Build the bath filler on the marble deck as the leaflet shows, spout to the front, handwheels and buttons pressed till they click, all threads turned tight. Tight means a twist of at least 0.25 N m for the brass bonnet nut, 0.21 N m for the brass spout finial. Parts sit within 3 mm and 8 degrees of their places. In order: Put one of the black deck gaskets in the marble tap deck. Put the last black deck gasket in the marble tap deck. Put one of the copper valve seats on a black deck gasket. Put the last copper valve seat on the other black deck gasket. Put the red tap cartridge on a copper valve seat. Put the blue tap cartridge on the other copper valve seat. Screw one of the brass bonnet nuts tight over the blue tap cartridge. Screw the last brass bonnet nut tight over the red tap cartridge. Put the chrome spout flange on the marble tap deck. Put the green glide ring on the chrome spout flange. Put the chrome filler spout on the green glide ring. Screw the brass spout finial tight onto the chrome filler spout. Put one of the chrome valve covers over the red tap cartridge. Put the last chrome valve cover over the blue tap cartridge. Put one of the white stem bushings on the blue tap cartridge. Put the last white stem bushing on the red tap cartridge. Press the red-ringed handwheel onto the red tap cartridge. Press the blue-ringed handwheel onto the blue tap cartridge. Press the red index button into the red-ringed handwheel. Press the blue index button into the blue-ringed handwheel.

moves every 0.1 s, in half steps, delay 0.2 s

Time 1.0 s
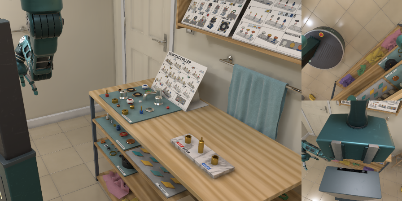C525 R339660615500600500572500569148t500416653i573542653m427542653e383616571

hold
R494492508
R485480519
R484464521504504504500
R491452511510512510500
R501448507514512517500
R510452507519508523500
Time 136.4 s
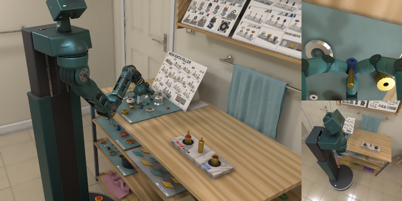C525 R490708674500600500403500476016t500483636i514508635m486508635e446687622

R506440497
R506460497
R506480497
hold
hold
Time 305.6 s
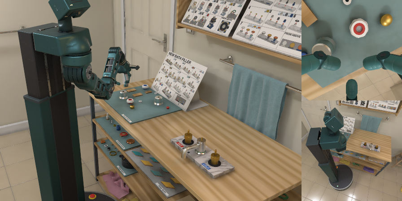C525 R458691712500600500448500415037t500473636i524514637m477513637e438673645

R503500497
hold
hold
hold
hold
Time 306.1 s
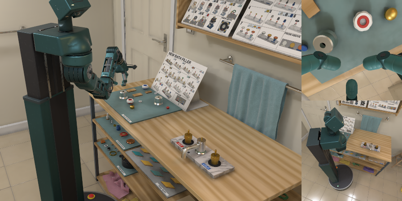C525 R456691713500600500450500413037t500473636i524514637m477513637e436673646

R509504489500504500500
R520510475500512500500
R536518454500520500500
R548522440500526500500
R555526431500532500500
R558530428500534500500
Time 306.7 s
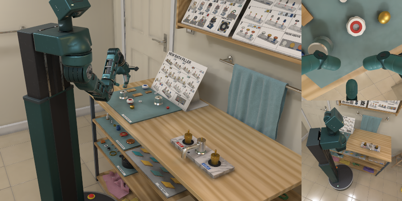C525 R460693708500600500444500417038t500473636i524514637m477513637e438676643

R554534435500532500500
R545534446497526500500
R526532467497516500500
R507526487
R500514500
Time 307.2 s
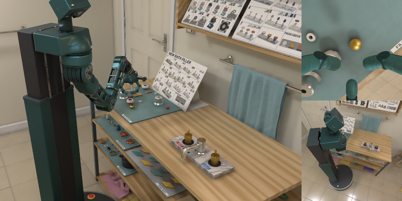C525 R474701691500600500424500436038t500473636i524514637m477513637e442685632

R499504501
hold
R500500500
R500502500
R500514500
R500528500
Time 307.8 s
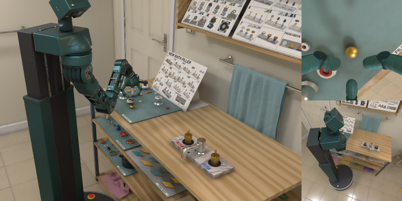C525 R475704690500600500422500438038t500473636i524514637m477513637e442687630

R500548500
R500562500
R500558500
R500542500
R500528500
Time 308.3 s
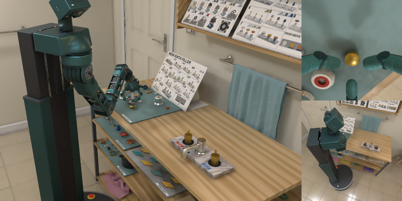C525 R475713690500600499422499438038t500473636i524514637m477513637e441690627

R499520499
hold
R500502500
hold
Rt500507500i495497500m505497500
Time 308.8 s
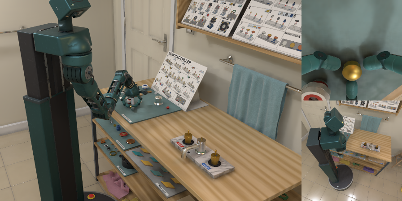C525 R475721690500600500422499438038t500473636i524514637m477513637e439692624

Ri490494500m509495500
Rm505497500
Rt500503500i495497499m505497499
Rt500500499i497498497m504498497
Rt500505496i491495493m510494493
Rt500510493i485491488m516491488
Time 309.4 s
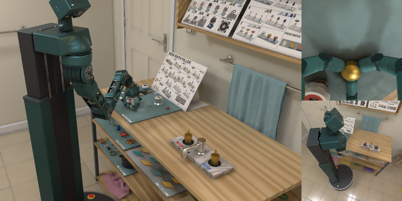C525 R475721690500600500422500438024t500479637i517510638m482510637e439692624

Rt500512492i484491488m516491488
Rt500511493
hold
Ri486492490
hold
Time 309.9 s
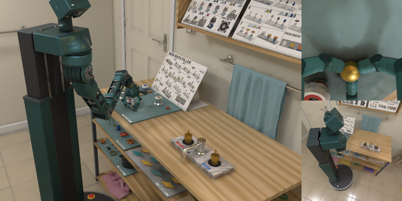C525 R475721690500600500422500438020t500480635i515509635m485509635e439692624

hold
R500484500
R500464500
R500436500
R504414496i487491490m514491490
R517406481500506500500i487491490m514491490
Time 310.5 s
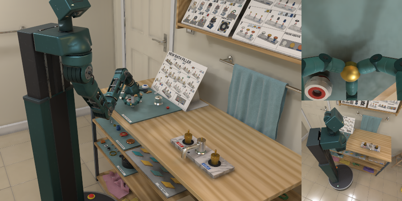C525 R475716690500600500422500438020t500480635i515509635m485509635e440691625

R534414460500510500500i487491490m514490490
R555444436500516500500i487491490m514490490
R570472420499520501500i487491490m514490490
R577490410497524500500t500511493i487491490m513490489
R576494408497524500500i487491490m513490489
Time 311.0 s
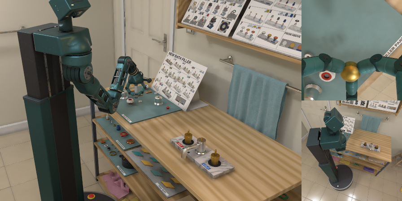C525 R483697680500600501417501444020t500480635i515509635m485509635e446686630

R574494410500526500500i487491490m513490489
R574494410500526500500i487491490m513490490
R573494408499526499500i487491490m513490490
R573494408497526500500i487490491m513490490
R570494408499526499500i487490491m513490490
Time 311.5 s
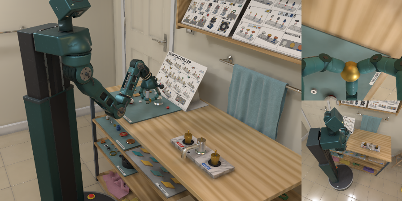C525 R503695657500600501407500465020t500480635i515509635m485509635e457688620

R570494408500524500500i487490491m513490490
R570494406500526500500i487490490m513490490
R570494406499526499500i487490490m513489490
R569494407499524499500i487490490m513489490
R567494405499524499500i487490490m513489490
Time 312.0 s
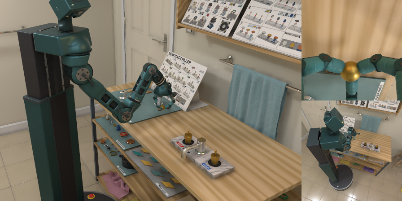C525 R521694633499600501401499487020t500480635i515509636m485509635e467687609

R566494404499524499500i487490490m513489490
R565494403499524499500i487490490m513489490
R565492403500522500500i487490490m513489490
R565494403500522500500i487490490m513489490
R565494403499520499500i487490490m513489490
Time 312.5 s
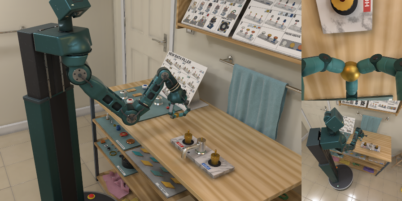C525 R538693608500600500400500508020t500480635i515509636m485509635e477684598

R565494403499520499500i488490490m513489490
R560492407499518499500i488490490m512489490
R559492408500516497500i488490490m512489490
R554494412500514497500i488490490m512489490
R549494421499514499500i488489490m512489490
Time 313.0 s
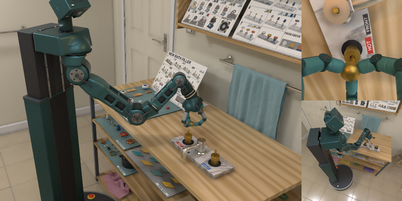C525 R555691583499600500403499526020t500480635i515509636m485509635e487677585

R537494443499510499500t500511492i488489490m512489490
R521496467499506499500i488489490m512489490
R509498486i488489490m512488490
Ri488489490m512488490
Ri488489490m512488490
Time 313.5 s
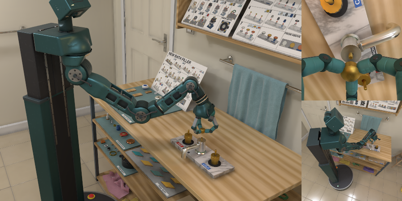C525 R564690568499600500406500534020t500480635i515509636m485509635e493669577

Ri488489490m512488490
Ri488489490m512488490
Ri488489490m512488490
Ri488489490m512488490
R501500501i488489490m512488490
Ri488489490m512488490
Ri488489490m512488490
Ri488489490m512488490
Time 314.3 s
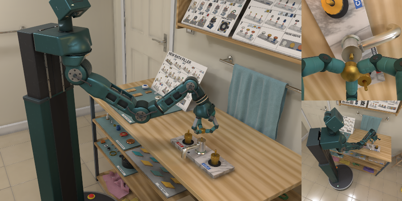C525 R565690568500600500406500534020t500480635i515509636m485509635e493669576

Rt500512493i488489490m512488490
R499508501i489489490m512488490
R497524500t500511493i489489490m512488490
R497534500501498499500i489489490m512488490
R499534499501496499500i489489490m512488489
R500528500500492500500i489489490m512488489
R500522500500490500500i489489490m512488489
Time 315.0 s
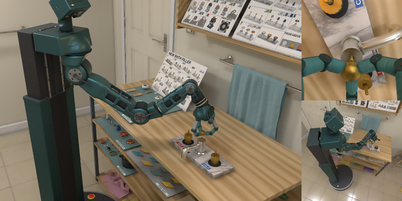C525 R564694568500600500406500534020t500480635i515509636m485509635e491671576

R500516500500492500500i489489491m512488490
Ri489489492m511488491
Ri489489492m511488491
Rt500512492i489489491m511488490
Ri489489491m511488490
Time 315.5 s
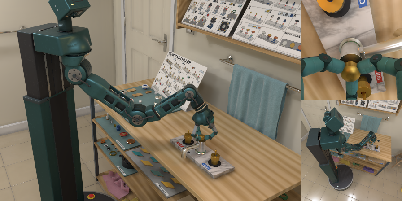C525 R564700568500600500404500528020t500480635i515509635m485509635e489674576

R501500501500524500500t500516489i484486486m516485486
R500500500500566500500t500517488i483486484m517485484
R500500500500600500500i483486484m517485484
R501500501500614500500i483486485m517485484
R500500500499616501500i483486485m517485484
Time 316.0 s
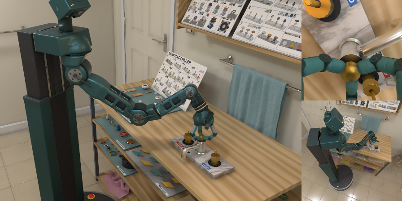C525 R564700568500600501416500555019t500480635i515508635m485509635e490673578

R500500500499616501500i483486485m517485484
R500498500499608501500i483486485m517485484
R499498499500594500500i483486485m517484484
R499500499500586500500t500515490i484488487m517488486
R499498499500560500500t500507496i493494495m508493495
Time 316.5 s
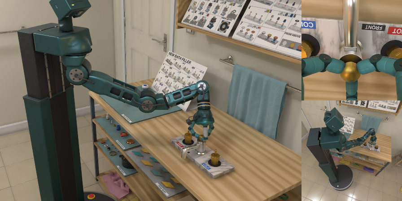C525 R565700568500600500500500600019t500480634i515508635m485509635e499658583

R500496497t500499500i499500500m501500500
R500496497500482500500i501500500m499500500
R500498497500446500500t500498499i501500499
R499500499500424500500t500498499i501500499m499501499
R500500500501408499500t500498499i501501499m499501499
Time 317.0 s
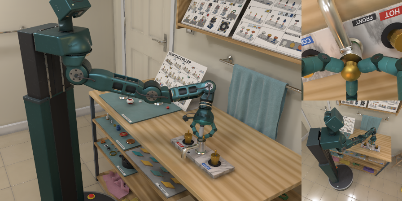C525 R565699568500600500524500597024t500478635i517510636m483510636e504646583

R500500500501396499500t500498500
R499500499500388500500t500499500i500500499
R499500499500386500500t500501500
R500500500500384500500
R501500499501388499500t500502502i501501501m500500502
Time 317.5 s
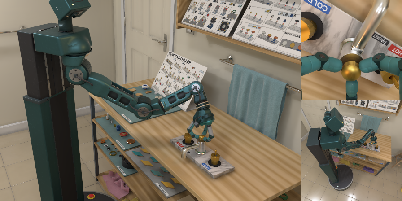C525 R565699568499600500441500581027t500476634i518511635m482510635e495666581

R501500499500422497500t500504502m502499501
R500500497500470497500t500504502m502499501
R499502499500530500500t500501500i498499499m501499499
R499502499501580501500t500504497i491495495m508495495
R500500500501608501500t500508493i486492491m513493490
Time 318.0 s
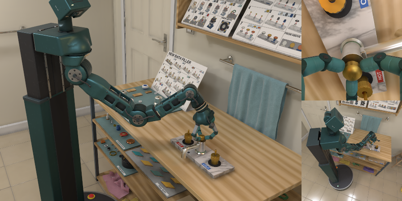C525 R565699568501600500405501530025t500480637i519511636m482510636e490673576

R500500500500614500500t500511492i486492490m514492489
R500498500499616501500t500511493i486492490m514492489
R500496500499614501500t500511493i485491489m515491489
R500496500497602500500t500512493i483490488m516490488
R499496501499588499500i484490488
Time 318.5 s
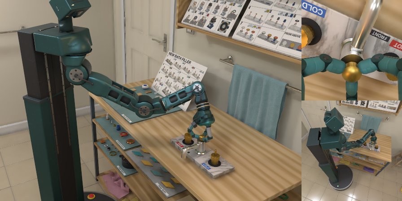C525 R565700568500600501470499595021t500481634i516510634m485509634e496665582

R499496501500576500500t500509494i486492491m513492491
R499496501500550500500t500504498i494496497m506497497
Rt500499500i499500500m501500500
R499496501500480500500i501500500m499500500
R499498501501444501500t500499499i501501499m499501499
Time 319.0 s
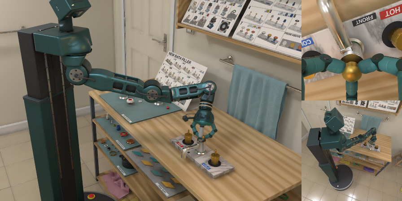C525 R565700567500600500533500594021t500480635i517510635m484509635e504645582

R499500501500422500500t500498499i501501499m499501499
R499500501500408500500
R499500499500396500500
R499500499500388500500
R499502499501384499500
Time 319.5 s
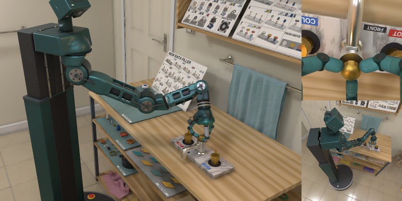C525 R565699568500600500476500597027t500477635i519511635m483510635e499659583

R499500499501384499500t500501500
R500500497499392499500t500502502i500500502m500500502
R501500499499428499500t500502501i498499500m501499500
R501500499501476499500t500509496i489494493m511494493
R499500499503536500500t500515490i481489485m519489485
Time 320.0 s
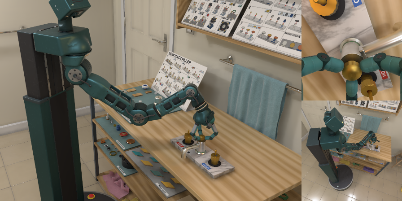C525 R565699568500600499406500533027t500478636i519511636m482510636e490673577

R499500499501584501500t500511493i484491489m515491489
R500498500499610501500t500511493i484491489m516491489
R499498501499616501500t500512492i483490487m517490487
R499500501500616500500t500514491i481489485m519489485
R499500501499612501500t500513491
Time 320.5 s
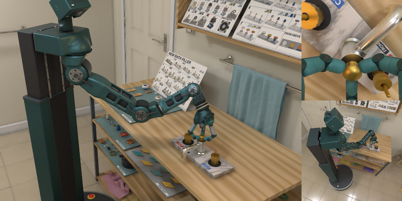C525 R565699568500600500436500577022t500481635i517510635m484509635e492670580

R499498501499600501500t500512492i483490487m517490487
R499498501499586501500t500511493i484491488m516491488
R499498501500576500500t500510493i485491489m515491489
R499498501499550501500t500509494i486492490m514492490
Ri486492491
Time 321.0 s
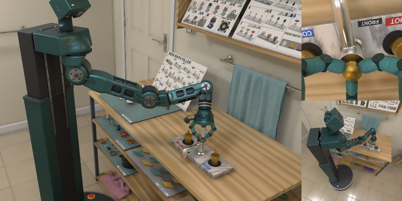C525 R565699567500600500519500598021t500481635i517510635m484509635e502652583

Rt500508495m513493491
Ri487493491
Rt500506495i490494493m510494493
Rt500503499i496498498m504498498
R497498503500496500500t500499500i500500501m500500501
R499500501500472500500t500499500i501501500m499501500
R499500501500442500500t500498500i502501500m498501500
R499500501500424500500t500498499i502501499m498501499
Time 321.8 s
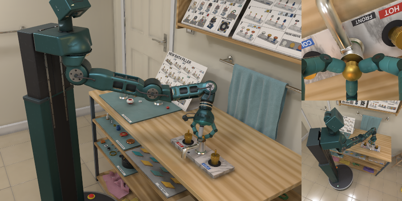C525 R565699567500600500534500594023t500480636i518510636m484509636e505644582

R499500501500410500500
R500500500500396500500t500499499
R499500499500388500500
R499500499500386500500
R499500499500384500500t500499501m499501501
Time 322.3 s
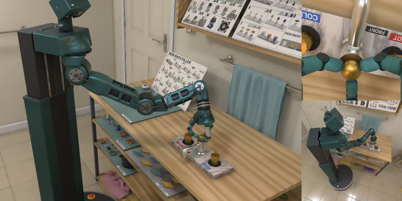C525 R565699568500600500466499594028t500477635i520512635m481511635e497663582

R500500497501390499500t500502501i499500501m500500501
R500500497500426497500t500505501i497498501m503498501
R500500497501476499500
R500502500501536501500t500500501i499499500m501500500
R499502501501586501500t500504497i493496495m507496495
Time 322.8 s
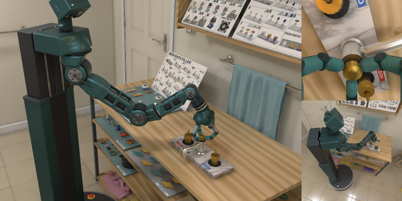C525 R565699568500600500404500530027t500479636i520511636m481511636e490673576

R499500501500610500500t500511492i485491488m515491488
R500498500499614499500t500516488i481489484m519489484
R501496501499616501500t500514490i483490487m517490486
R500496503499616501500t500512492i485491489m516491488
R500494503497602500500t500511493i486492490m515491489
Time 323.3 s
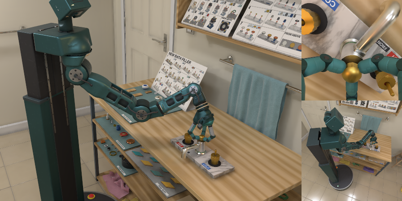C525 R565700567500600501443499582021t500481635i516509634m484509635e494668581

R501494501497588500500t500510493i487492491m514492490
R501494501500576500500t500508495i489494494m511493493
R501494501500550500500t500503498i495497498m505497498
R501496501500518500500t500499500i499500500m501500500
R501496501500476500500i500500499m499500499
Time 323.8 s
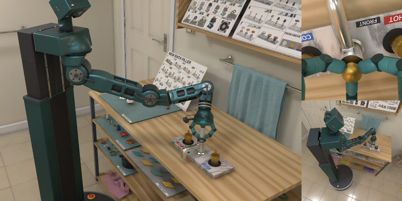C525 R565700567500600500525500597021t500481635i516509635m484509635e503649582

R501498501500444500500t500499499i501501499m499501499
R499498501499426501500t500499499i501501499m498501499
R499500501499410501500t500499499
R497500500500396500500i501500499
R499500499500388500500
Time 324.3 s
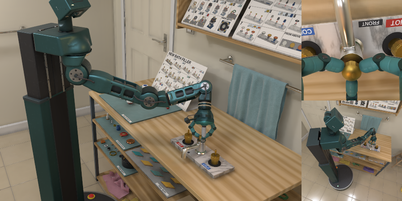C525 R565699568500600500502500600026t500478635i519511635m482510635e501655583

R499500499500386500500
R499502499500386500500
R499502499500390500500t500502501i502501502m500500502
R501500499501426499500t500504501m502499502
R501498499501474499500
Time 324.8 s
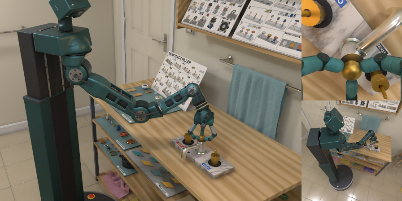C525 R565699568500600500418500557028t500477635i519511634m481511635e491671579

R499500499500536500500t500505497i493496496m507496495
R497500500500586500500t500510493i484491489m515492488
R499500501500610500500t500516488i478487482m521488481
R499498501500616500500i481489486m519489484
R500496503500616500500t500514491
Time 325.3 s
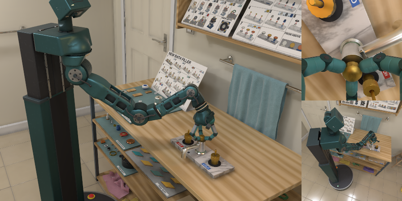C525 R565700568500600500415500553022t500481635i518510634m484509635e491672578

R501496501499614501500i482490487m518490485
R501496501497602500500t500513492i483490488m517490486
R501496501499588499500t500512492i484490488m516490487
R501496501500576500500t500510494i487492492m513492491
R501496501500550500500t500504498i494497497m505497497
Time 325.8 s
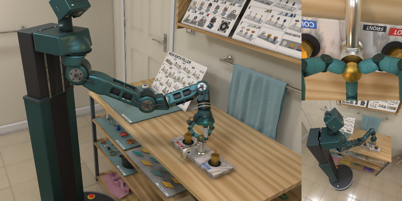C525 R565700567500600500498500600021t500482635i517510634m484509635e500656583

R501496501500516500500t500499500i499500500m501500500
R500498503500476500500i501500500m499500500
R500498503500444500500t500499499i501501499m499501499
R499500501500426500500t500499499i501501499m499501499
R500500500500410500500
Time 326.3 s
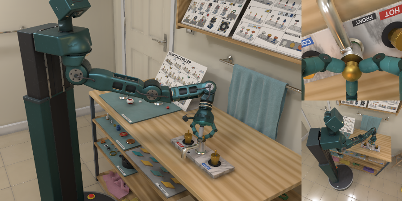C525 R565700567500600501527499596024t500480636i518511635m483510636e504647582

R500502500500396500500
R499500499499388499500
R499500499499386499500
R499500499500384500500
R499500499500390500500t500500502i501500503m500500502
